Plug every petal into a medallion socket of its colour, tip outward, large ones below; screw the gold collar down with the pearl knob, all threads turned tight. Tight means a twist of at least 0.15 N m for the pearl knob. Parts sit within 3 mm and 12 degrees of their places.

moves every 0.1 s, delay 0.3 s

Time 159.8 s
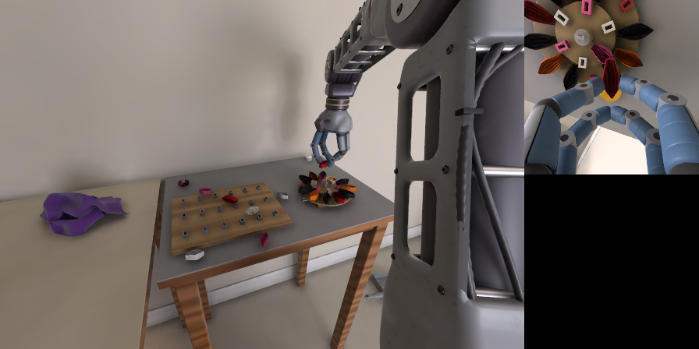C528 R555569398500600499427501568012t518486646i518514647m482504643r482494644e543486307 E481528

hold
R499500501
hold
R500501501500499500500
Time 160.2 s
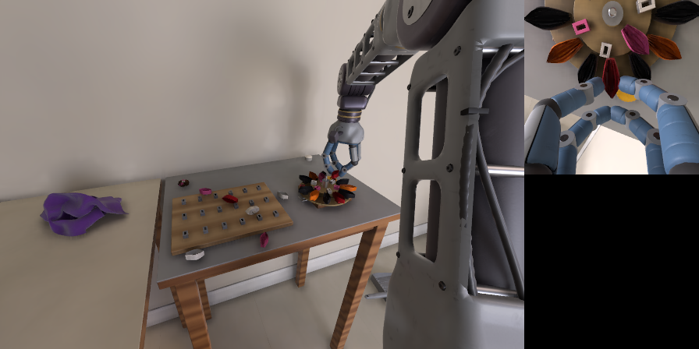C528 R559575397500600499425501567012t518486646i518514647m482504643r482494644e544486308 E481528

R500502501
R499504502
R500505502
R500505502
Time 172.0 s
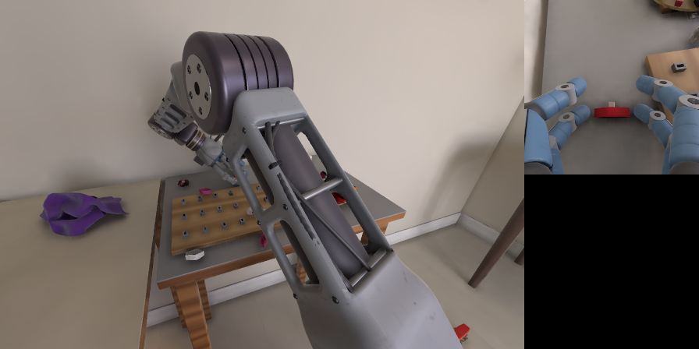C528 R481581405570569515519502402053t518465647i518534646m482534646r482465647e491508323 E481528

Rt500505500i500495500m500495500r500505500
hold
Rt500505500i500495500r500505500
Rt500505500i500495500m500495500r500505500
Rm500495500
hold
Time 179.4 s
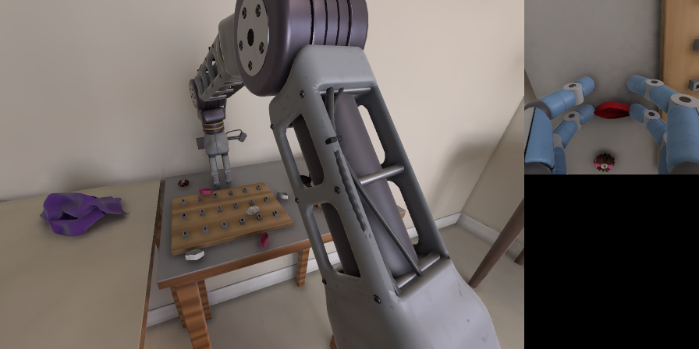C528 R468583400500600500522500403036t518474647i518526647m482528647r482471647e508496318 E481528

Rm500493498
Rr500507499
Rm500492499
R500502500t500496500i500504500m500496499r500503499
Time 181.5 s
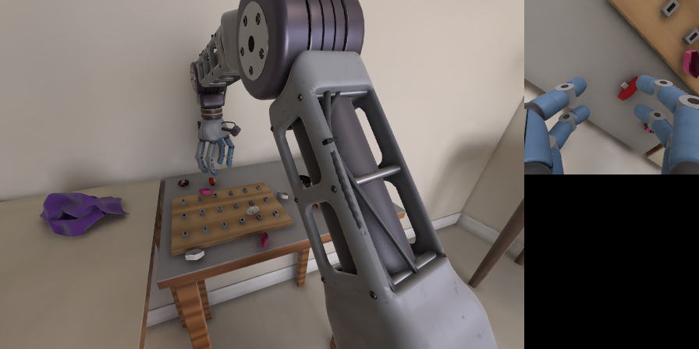C528 R464574404500600500436500423053t518465647i518535647m482534647r482465647e507498321 E481528

R499502501500521500500
R499502501500509500500
R500500500
hold
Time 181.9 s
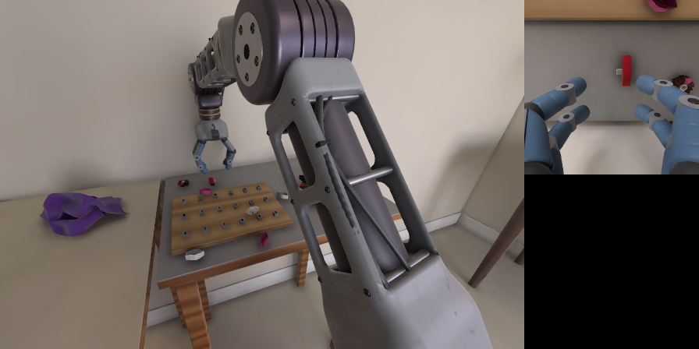C528 R463575405500600500404500474053t518465647i518535647m482534647r482465647e506500322 E481528

hold
hold
hold
R499499500
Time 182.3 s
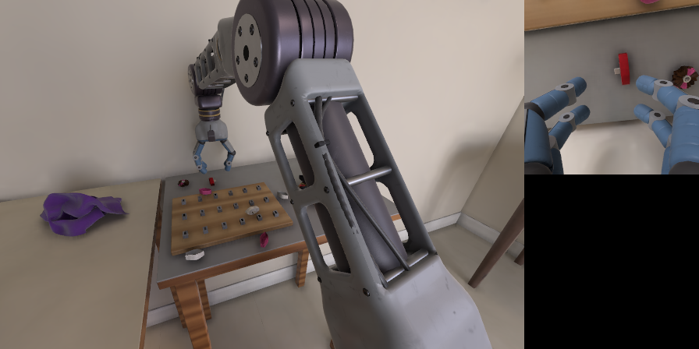C528 R463575405500600500403500477053t518465647i518535647m482534647r482465647e506499322 E481528

hold
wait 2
R504494492497494499500
R508489482494486497500
R512489470490475494500
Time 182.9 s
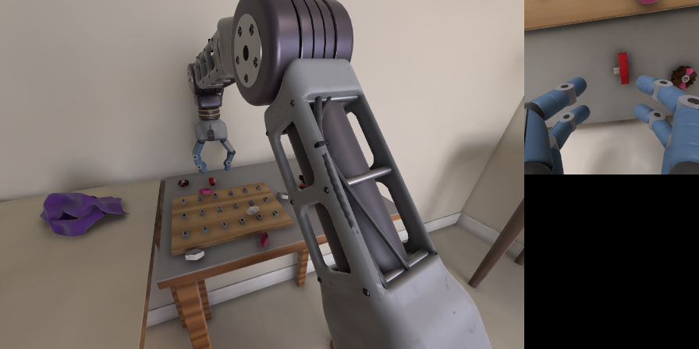C528 R463575405500600500403500476053t518465647i518535647m482534647r482465647e506499322 E481528

R514494462486466491500
R513496463485462489500
R509497469486461486500
R503498480488460484500
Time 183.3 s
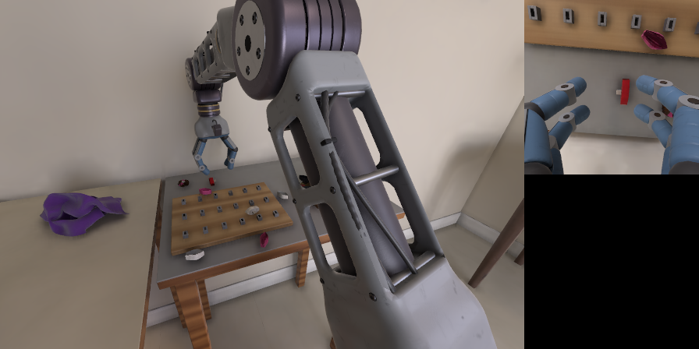C528 R468571391512598486420502440053t518465647i518535647m482534647r482465647e506497318 E481528

R498499492490460482500
R492499505493461481500
R487500515496461480500
R483504524500461481500
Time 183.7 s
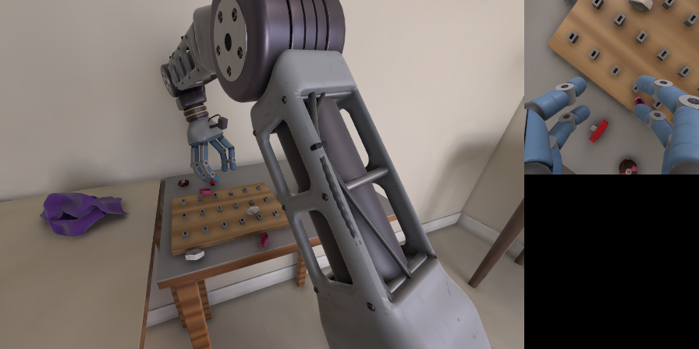C528 R470569384539591485460502408053t518465647i518535647m482534647r482465647e499499317 E481528

R481509528502463482500
R484512524503471486500
R489513517503480491500
R495508509502490496500
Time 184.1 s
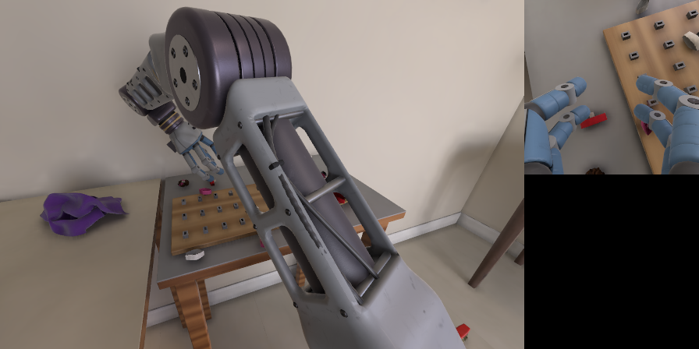C528 R464571395565574516522502402054t518465647i518535647m482534647r482465647e487506317 E481528

R498504503
hold
hold
R500506500500500500500
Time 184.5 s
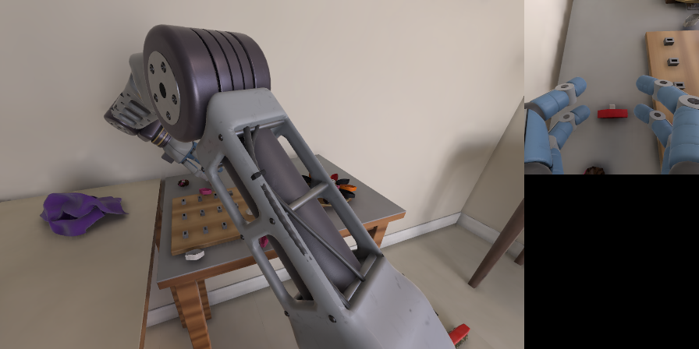C528 R462574399567570526535502406054t518465647i518535647m482534647r482465647e484508316 E481528

R501511500
R501514501
R501513501
R500512500
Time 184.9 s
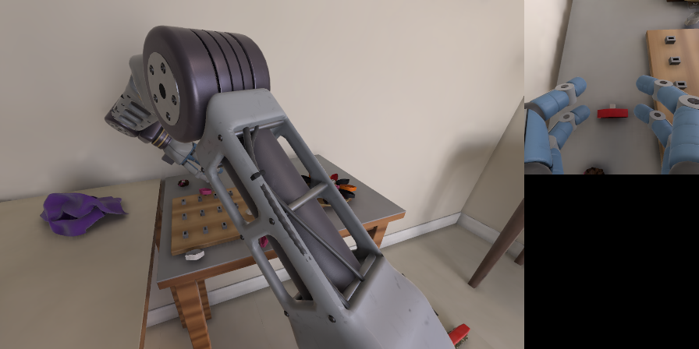C528 R462576399567570526535502406054t518465647i518535647m482534647r482465647e483508317 E481528

R500508500
R500504500
hold
hold
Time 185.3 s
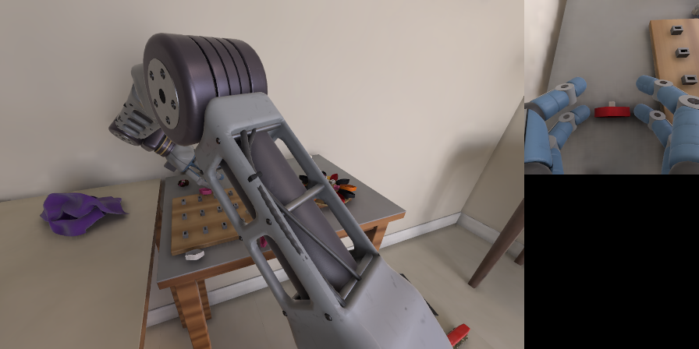C528 R462581399567570526535502406054t518465647i518535647m482534647r482465647e483509318 E481528

Rt500504500i500496500m500497500r500504500
Rt500505500i500495500m500495500r500505500
Rt500505500i500495500r500505500
Rt500505500i500495500m500495500r500506500
Rt500504500i500495500m500495500
Rt500503500m500495500
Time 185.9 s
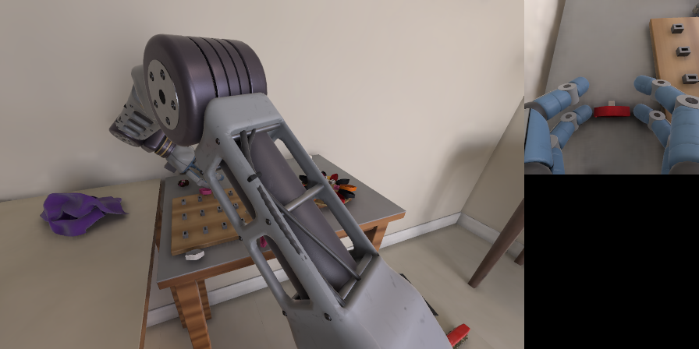C528 R462581399567570526535502406045t518470647i518531647m482533647r482469647e483509318 E481528

Rm500495500
R500500501m500499500
R501492501t500504499i500495499m500494499r500507498
R506484500500501502500t500501500i500499500m500494500r500502500
R525483500498506510500i500501500r500501500
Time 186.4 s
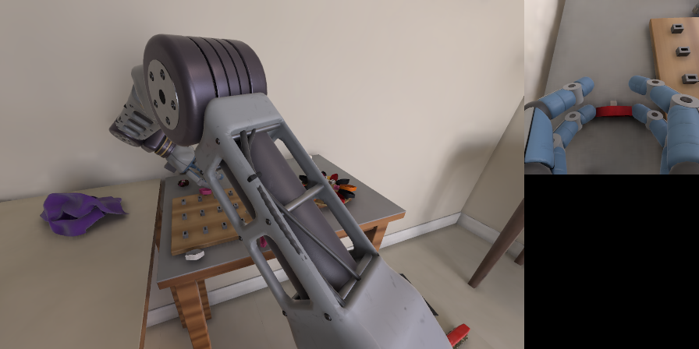C528 R462581399567570526535502406036t518474647i518526647m482531647r482473647e483509318 E481528

R546490500495511518500t500498500i500502500m500493499
R565495500493516524500m500493499r500503499
R575500499494518529500t500499500
R580501499496519531500m500494499
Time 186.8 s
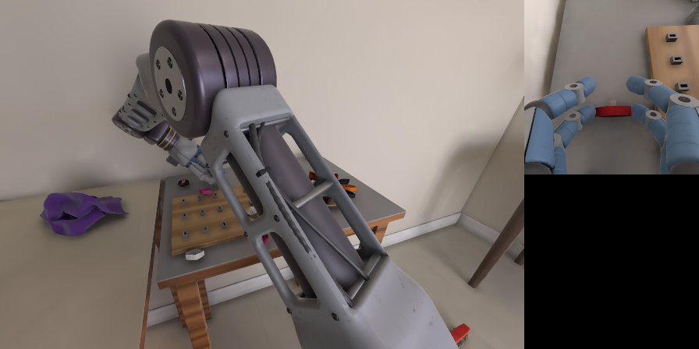C528 R469576399561576521529503404034t518475647i518525647m482529647r482472647e493502316 E481528

R578503497498519531500m500494499r500506498
R569506497500517528500m500494499
R556509497502514523500r500507498
R534513498501508513500m500493498
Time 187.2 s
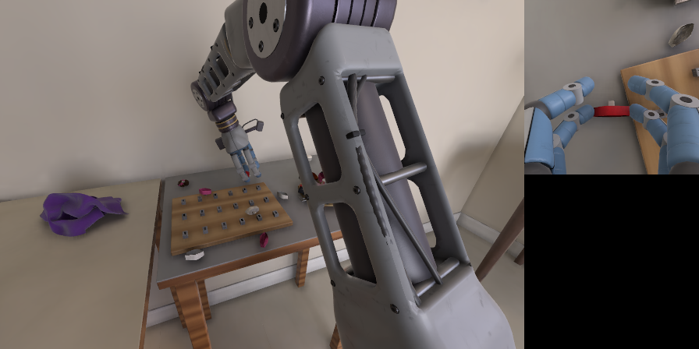C528 R504577397521598502497502400036t518474646i518526646m482527647r482471647e520489310 E481528

R514514499500503505500r500508498
R502512499r500508499
R500507500
R499503500500500500500m500492498r500509498
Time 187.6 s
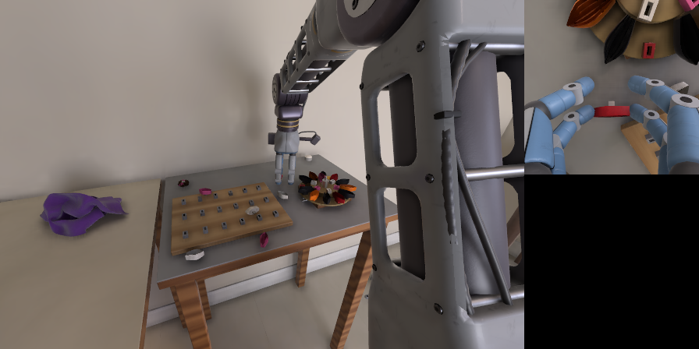C528 R519582396499600502483502401036t518474646i518526646m482527647r482471647e531485307 E481528

Rr500509498
Rr500510498
hold
Rt500498500i500503500m500494498r500508498
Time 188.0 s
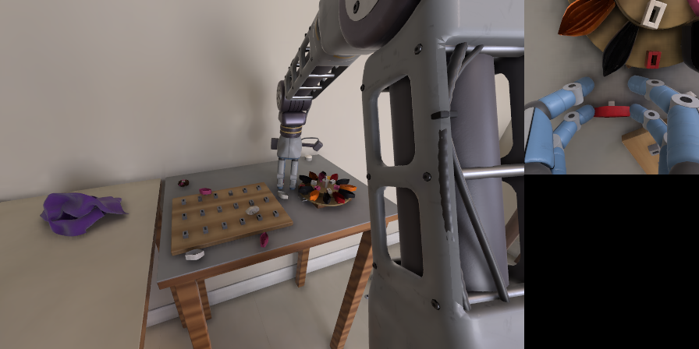C528 R519584396499600502483502401036t518474646i518526646m482527647r482472647e531486308 E481528

Rt500494500i500506500m500498499r500504499
Rt500493500i500508500m500501499r500501499
Rm500502499r500500499
Rt500497500m500502499r500499499
Rr500498499
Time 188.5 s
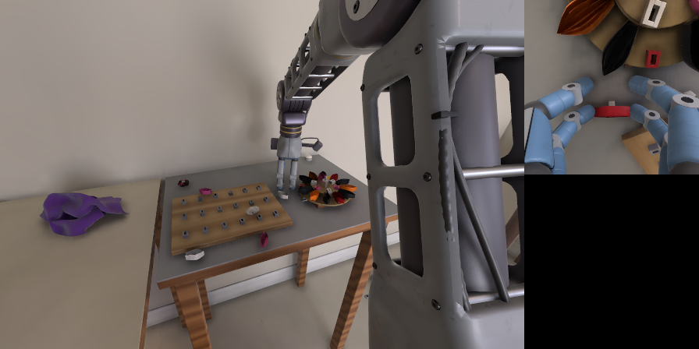C528 R519584396499600502483502401043t518470647i518529646m482529646r482472647e531486308 E481528

R500500500500500499500m500502500r500496500
R499499500499500493500m500503501r500496501
R497497500498500485500r500496501
R495496501496501477500
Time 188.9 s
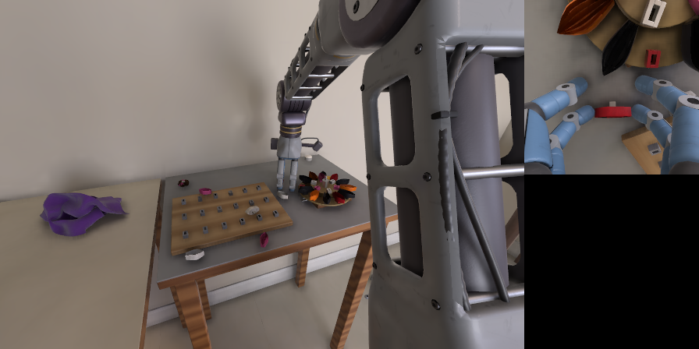C528 R519584396499600502483502401052t518466646i518534646m482531646r482470646e531486308 E481528

R494496501495501470500
R493497501495501466500
R492498501496501467500
R493500502497501473500
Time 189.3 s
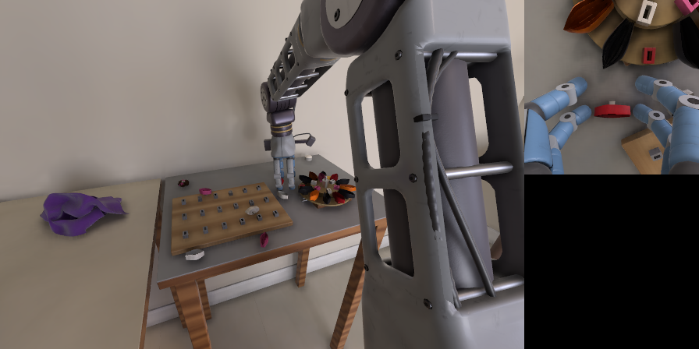C528 R518583396524597498483502401052t518466646i518534646m482533647r482466646e523489313 E481528

R495501501497501480500
R498501500498500489500
R499501500499500496500
Rm500501500
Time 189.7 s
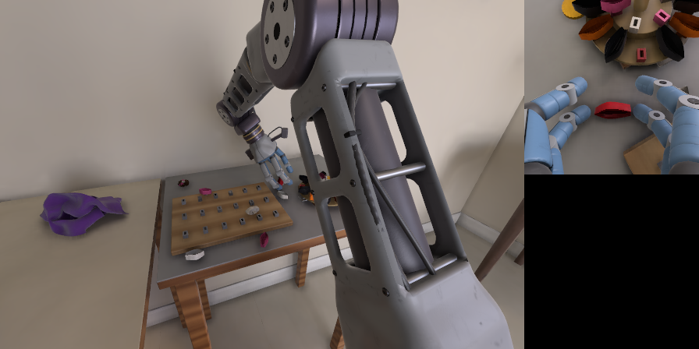C528 R517581396562578492483503401052t518466646i518534646m482534647r482466646e511498322 E481528

hold
Rt500502500i500498500m500499500r500502500
R501501499500499500500t500505500i500495500m500495500r500505500
hold
